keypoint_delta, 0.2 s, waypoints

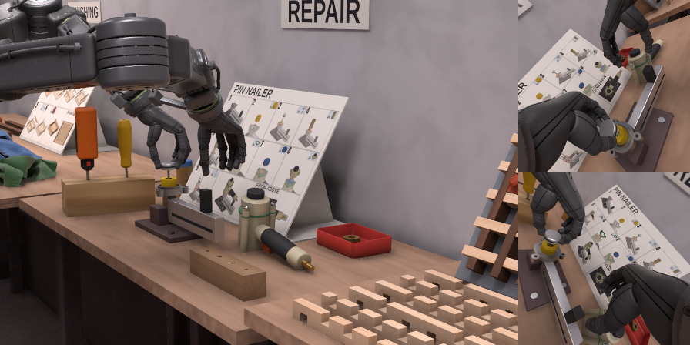R -78 274 1502, 0 100 0, 49 0 87, 52, tips 12 7 105, 18 71 106, 3 71 105, -11 72 102, -23 73 91. L -177 289 1618, 0 100 -1, -99 0 -11, 23, tips 12 -20 105, 18 -56 105, 3 -55 105, -11 -49 102, -23 -52 91. Base. Camera 422, 0 19 98, 100 0 0

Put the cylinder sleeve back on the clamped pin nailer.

R500500500498500496502500504t500500500i500500500m500500500r500500500l500500500 L499516500516499501486499498t502482495i499513496m500505498r500500500l500500500 B500500500
